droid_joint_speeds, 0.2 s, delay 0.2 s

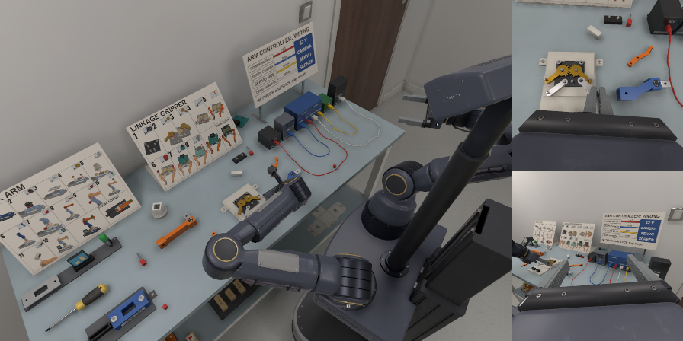R joints 15 -46 -64 122 42 76 62, 172 -421 298, 97 24 -7, 24 -97 7, 110. L joints 25 62 73 128 65 -74 87, 443 24 81, 61 -20 -76, -30 -95 1, 4. Torso joints 498. Base. Camera 37 556 1007, 43 -49 -76, -80 -60 -6

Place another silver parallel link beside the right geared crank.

[-0.01, 0.00, -0.01, 0.00, 0.00, 0.00, -0.01, 0.00, 0.12, 0.13, -0.11, 0.00, -0.23, 0.05, -0.01, 1.00, 0.002, 0.000, 0.000, 0.00]
